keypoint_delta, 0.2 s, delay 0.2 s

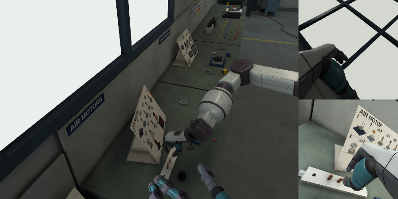R 97 902 784, -8 100 3, -83 -9 55, 8, tips 21 38 153, 24 78 154, 9 55 93. L 65 403 280, -51 -17 84, 75 39 53, 119, tips 21 14 152, 30 -130 154, 6 -130 154. Base. Camera 1003, -1 58 82, 100 2 0

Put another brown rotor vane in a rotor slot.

R501535500493500504501501499t501500500i500500500m500500500 L499499500 B500500500
